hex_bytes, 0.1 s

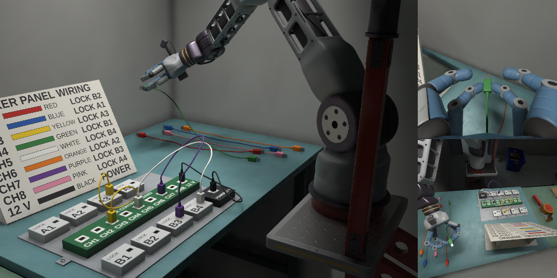R -205 312 1550, -84 52 14, 13 -7 99, 46, tips 18 -30 130, 18 32 130, -18 13 145, -18 -14 145. Base. Camera 533, 0 31 95, 100 -1 0

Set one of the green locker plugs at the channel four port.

8EE71E7A186A7B877AA22800800800800800800800800800800800800800800800
